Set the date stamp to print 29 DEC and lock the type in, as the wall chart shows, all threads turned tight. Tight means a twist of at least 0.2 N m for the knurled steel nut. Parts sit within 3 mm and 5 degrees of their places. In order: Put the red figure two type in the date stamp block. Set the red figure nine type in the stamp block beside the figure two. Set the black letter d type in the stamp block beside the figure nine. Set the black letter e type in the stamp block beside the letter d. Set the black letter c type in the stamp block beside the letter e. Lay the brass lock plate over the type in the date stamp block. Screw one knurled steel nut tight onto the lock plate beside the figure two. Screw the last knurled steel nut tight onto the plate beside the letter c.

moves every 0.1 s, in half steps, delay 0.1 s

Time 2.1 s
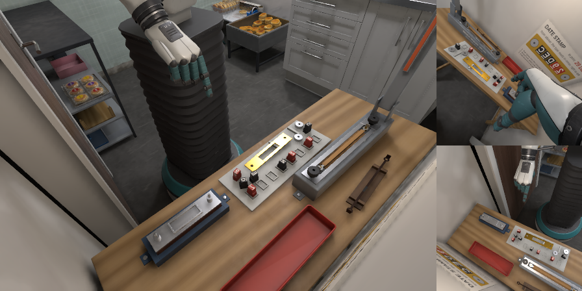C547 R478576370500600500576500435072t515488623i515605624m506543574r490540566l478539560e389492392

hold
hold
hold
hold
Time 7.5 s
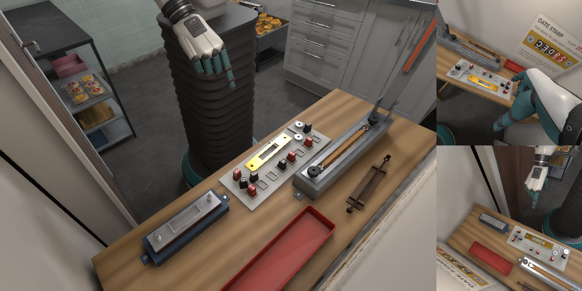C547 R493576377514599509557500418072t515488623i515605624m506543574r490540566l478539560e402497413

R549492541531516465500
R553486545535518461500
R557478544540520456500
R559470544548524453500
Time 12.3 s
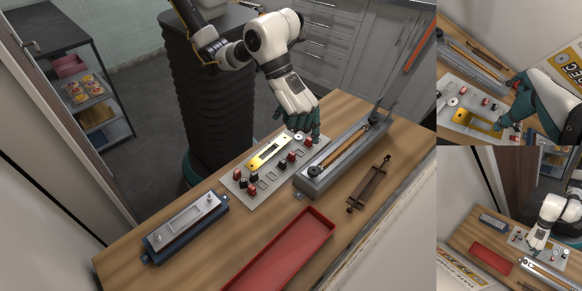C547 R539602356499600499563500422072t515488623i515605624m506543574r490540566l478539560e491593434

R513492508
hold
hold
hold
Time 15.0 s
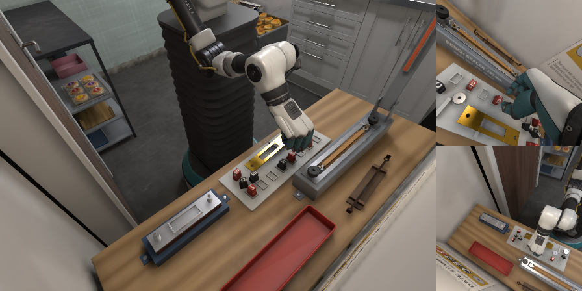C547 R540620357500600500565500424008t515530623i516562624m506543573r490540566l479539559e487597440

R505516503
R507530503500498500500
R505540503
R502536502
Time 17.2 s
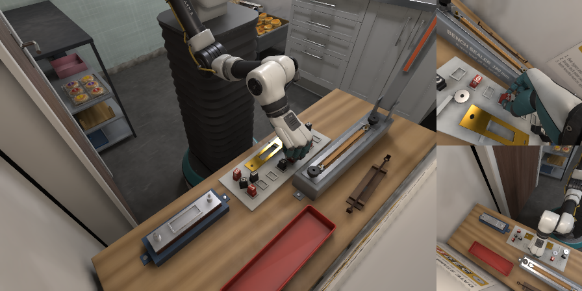C547 R541629357500600500565500424003t515534624i516560625m506544572r490540564l479539557e486599441

R496414499498500498500m500500497l501501498
R485404492m500500497r500500497l501501498
R456424476496500499500m500500497r500501497l500500498
R423454455493502495500
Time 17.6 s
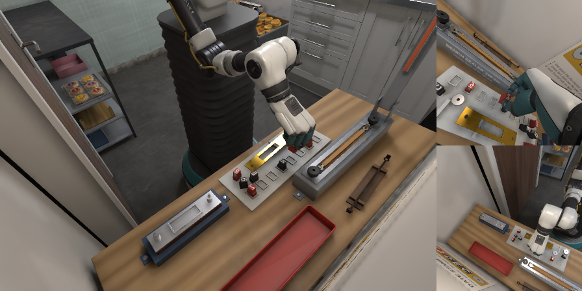C547 R540617356501600500565499424003t515534624i516560625m506544569r490540561l479540555e488596438

R396480439493502493500m500500497r500501497l500500498
R385492432493502493500
R385496434491500493500m500500497r500501498l500501498
R387496436491500491500
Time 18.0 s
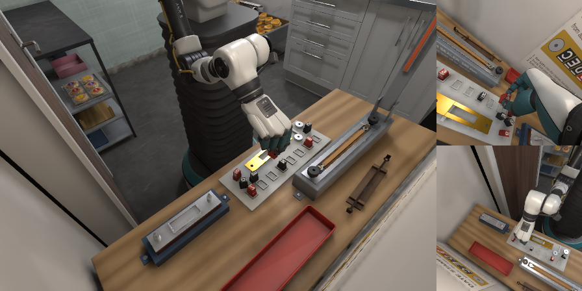C547 R521609344504600495564493424003t515534624i516560625m506544565r490541558l479540552e469597427

R389496435491502491500
R389496435491502491500m500501499r499501499l500501499
R387498432489502494500
R387496432489502494500
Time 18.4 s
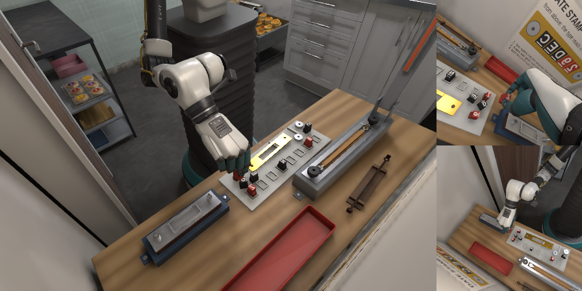C547 R498609330510599489563485424003t515534624i516560625m506544563r490542556l478541551e442593419

R389496433491502491500
R389496435491502491500
R401496444491502493500
R421496455493502495500
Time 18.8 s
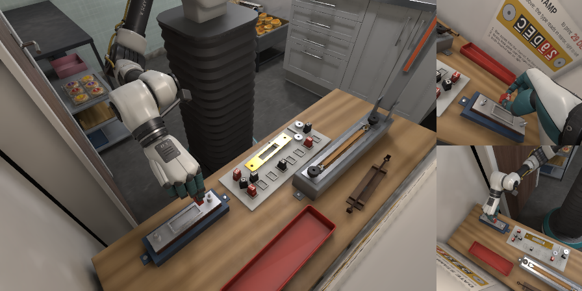C547 R475609315515597482561476425003t515534624i516560625m506545563r489542556l478542551e422581414

R449496471495500497500
R480496489
R498496500498500500500
R503496504
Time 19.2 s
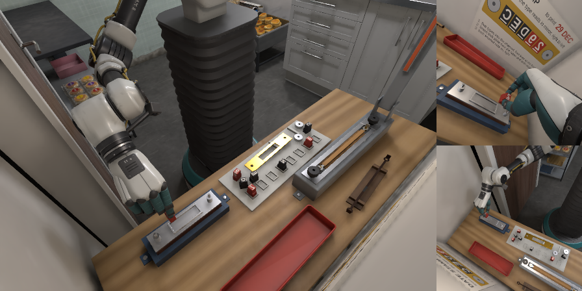C547 R464609308518596479561472425003t515534624i516560625m506545563r489542556l478542551e417576412

hold
R501498504498502498500
R499504508493502495500
R500510512491502491500
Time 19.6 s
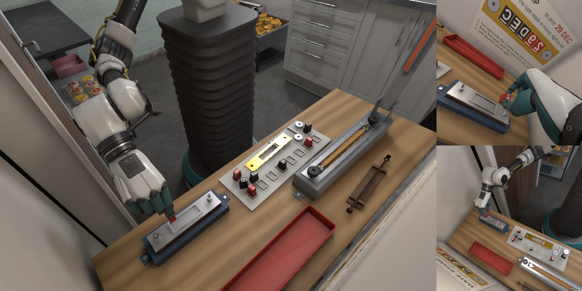C547 R464609308518596478560471425003t515534624i516560625m506545563r489542556l478542551e417576413

R499514510
R501516506
R503524504
R503530504
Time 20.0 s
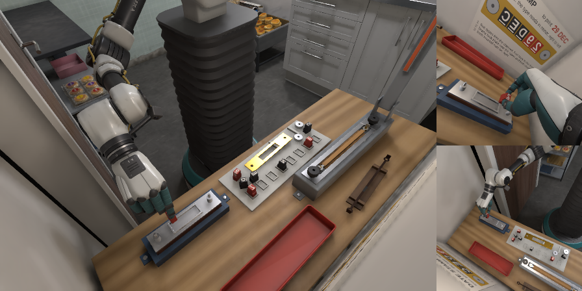C547 R464612309522594474558466426003t515534624i516560625m506545563r489542556l478542551e414577415

R502528502
R502518502
R500510502
R498504502
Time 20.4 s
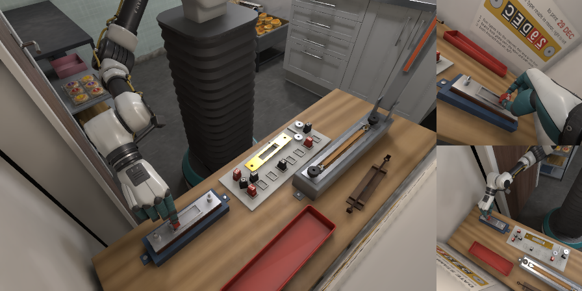C547 R464618309522594474558466426003t515534624i516560625m506545563r489542556l478542551e417580416

R496500503
R496496503
R497496505
R499496504505500505500
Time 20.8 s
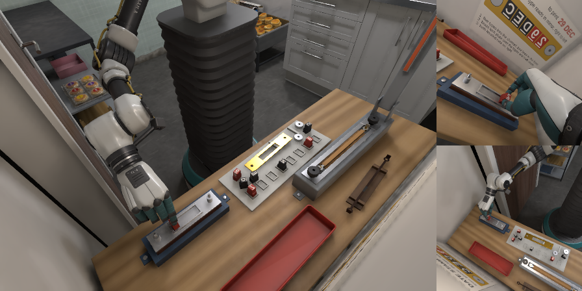C547 R463619309522594474558466426003t515534624i516560625m506545563r489542556l478542551e417580416

R502496500516500512500
R507498495525500519500
R511500492528500522500
R511500492525500521500
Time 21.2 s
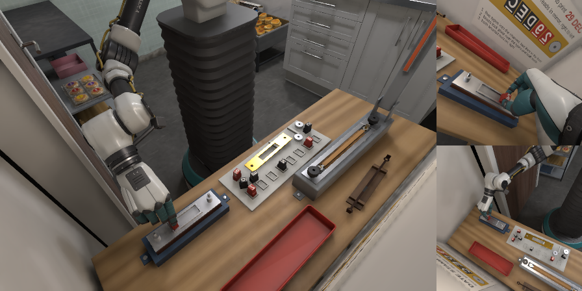C547 R463620309515597483560477423003t515535624i516560625m506545563r489542556l478542551e422579413

R508498497516500514500
R504498499507500507500
R500498502
hold
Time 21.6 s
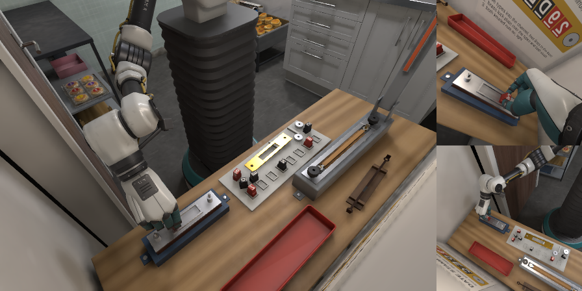C547 R465620308505600495562493422003t515535624i516560625m506545563r489542556l478542551e433578407

R501498504
hold
Rt502511496i502488496r500501500
Rt501505498i501495498
Rt500499500i500501500r500499500
Rt500497500i500503500r500499500
Rt500496500i500504500
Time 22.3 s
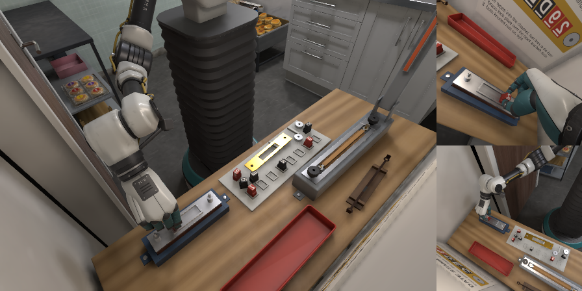C547 R464620308505600495562493422004t515534624i516561625m506545563r490543556l478542551e433578407

Rt500491500i499508500m500500502r500499502l500499501
Ri499506500m500500504r500499506l501498505
Rm500498508r500499505l501498504
Rt500498500m500499507l501499506
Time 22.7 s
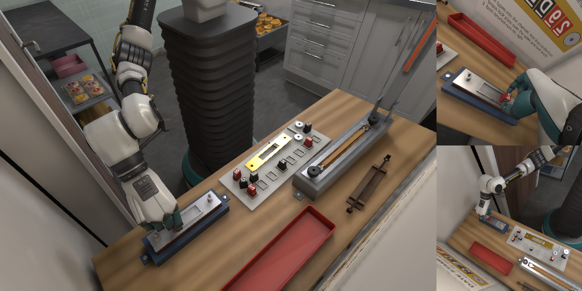C547 R464621308505600495562493422015t515526624i515568625m506545565r490541558l478541552e433578407

R503474508500496500500m500499505r500501504
R510446513500490500500m500500504l500500504
R533444534498466502500m500500502l500500502
R561470560499436506500m500500502r500500502
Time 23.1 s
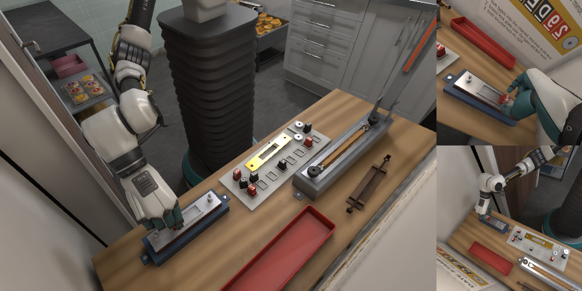C547 R465616308505600495564493423017t515524624i515570625m507543572r490541564l478540558e432577407

R580490579501416506500l501500501
R585494582501412506500r500499501
R585496582501412504500r500499501
R587496584503410504500
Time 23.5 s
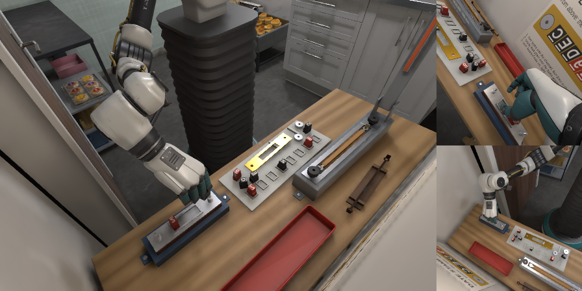C547 R479613322502600497593496464017t515524624i515570625m507543573r490541565l479539559e435577406

R587498584503412504500
R585502582503414504500
R568520567503430504500
R545540544502454502500
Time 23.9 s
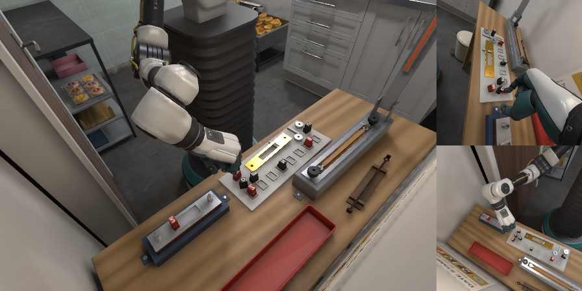C547 R494613336501600498599499517017t515524624i515570625m507543574r490540566l479539560e450578404

R520540523502478502500
R505518509502492500500
R501500504
hold
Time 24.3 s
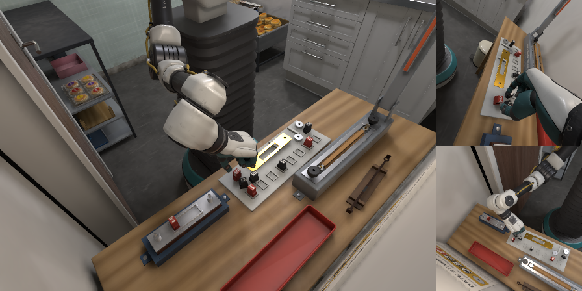C547 R502620344500600500590500544017t515524624i515570625m507543574r490540566l479539560e458579405

hold
R503510506
R503526510
R501538510500500502500
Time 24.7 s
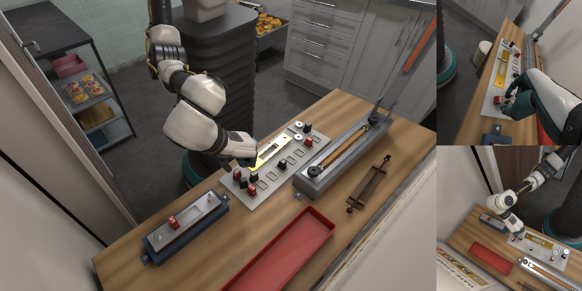C547 R502621344501600500590500544017t515524624i515570625m507543574r490540566l479539560e458579405

R499538504
R501524504
hold
hold
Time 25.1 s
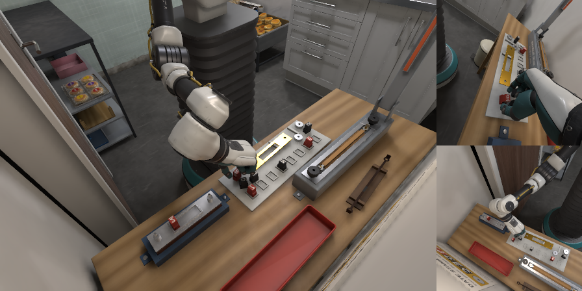C547 R502629344500600501590500544017t515524624i515570625m507543574r490540566l479539560e460580406

hold
Rt500504500i500495500
hold
Ri500495500
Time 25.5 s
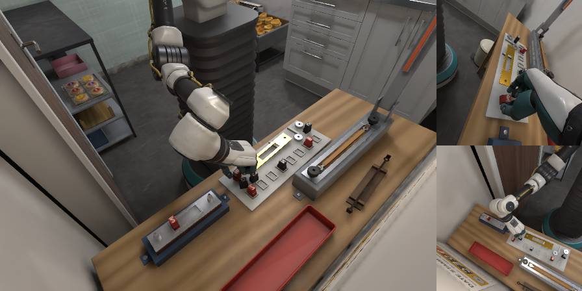C547 R502629345500600500590500544014t515526624i515568625m507543574r490540566l479539560e460581406

R500496502t500503500i501495500
Rt500503500i501495500
Rt500503500i501495500
Rt500503500i500495500
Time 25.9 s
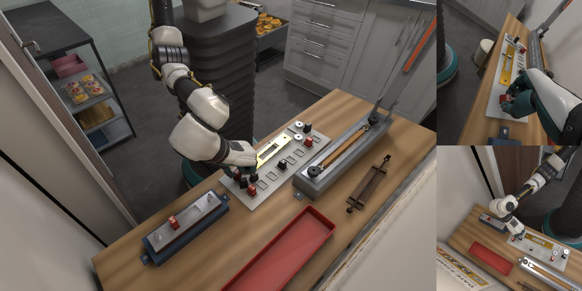C547 R502629344500600500590500544008t515529624i516562626m507543574r490540566l479539560e460580406

Rt500504500i500495500
Rt500504499i500495498
Rt501509497i502491496m500500498r500500497l500500497
Rt501514495i502487494m500500497
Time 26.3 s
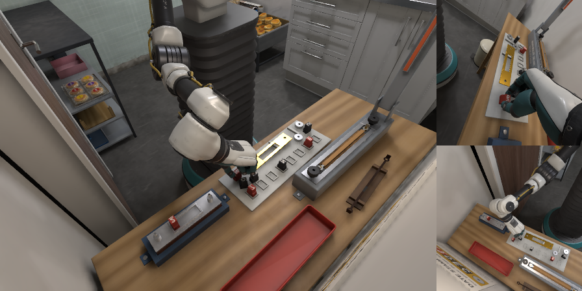C547 R502629344500600500590500544006t515531624i516559626m507543574r490540566l479539560e460580406

Rr500500497
R501478504m500500497r500500497l501500498
R501448504i502487496m500500497r500500497l501501498
R496420499498504500500t500512497m500500497l501501498
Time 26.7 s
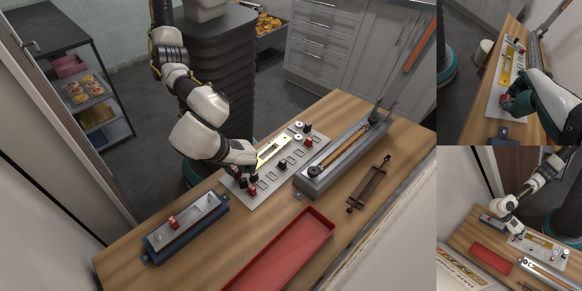C547 R502627344500600500590500544004t516532624i516559625m507543570r490540562l479540556e460580406

R491406493498512498500m500500497r500500497l500500498
R473416480495530495500
R451446459493556491500m500500497r500501497l500500498
R431476443492578487500
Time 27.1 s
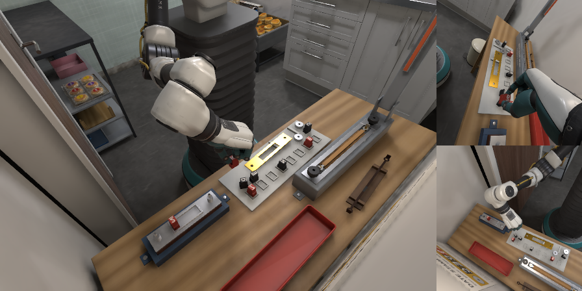C547 R499610341501600497595499531004t516532624i516559625m507543567r490540559l479540554e453579405

R424492436492586485500m500500497r500501498l500501498
R426496436491586483500
R428496434493586481500
R428498434495586479500m500501499r500501499l500501499
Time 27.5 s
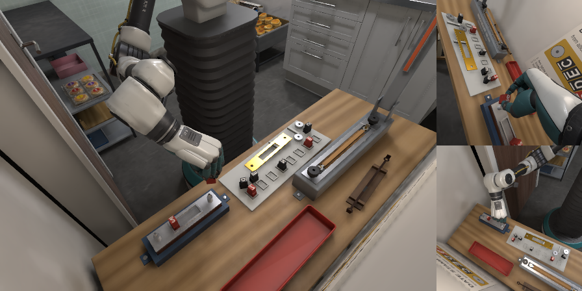C547 R484609327508599490596489474004t516532624i516559625m507543564r490541557l478541552e431579409

R428498434495586477500
R435498441497578478500
R444498450497564480500r499502499
R461500467498544486500
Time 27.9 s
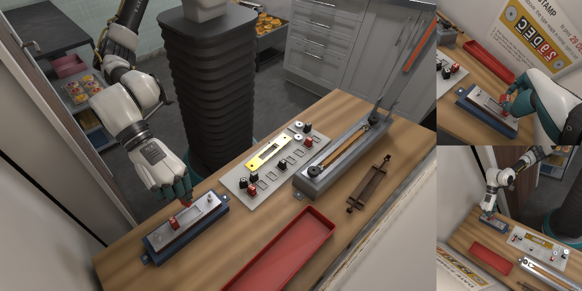C547 R471609314515597481564476427004t516532624i516559625m507544563r490542556l478542551e418578414

R482500485499522494500
hold
hold
R501496504
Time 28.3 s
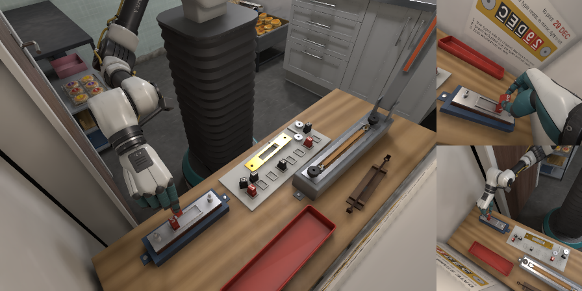C547 R467609311517596479552473419004t516532624i516559625m507544563r490543556l478542551e418579415

R501498504498502500500
R501510504502514498500
R503522504503524495500
R501532504504520497500
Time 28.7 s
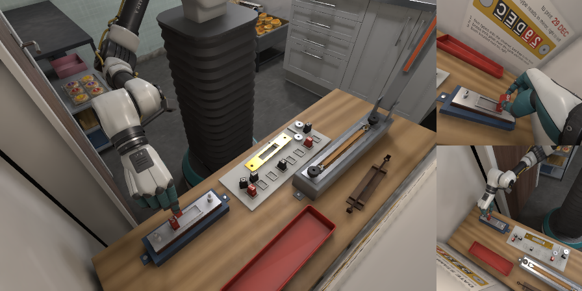C547 R467611311517596478547473416004t516532624i516559625m507544563r490543556l478542551e418580415

R500534502
R498530500
R498520500
R496510501
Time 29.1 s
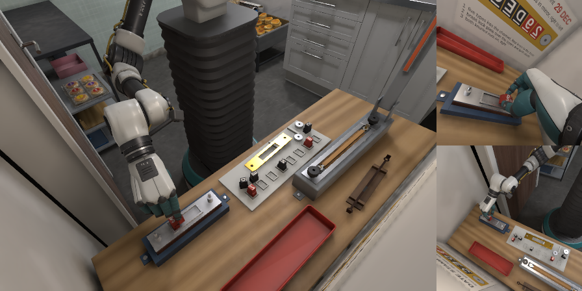C547 R467618311516596478541474413004t516532624i516559625m507544563r490543556l478542551e422584417

R496506503
R499502504
R499498504503500504500
R502496500514500510500
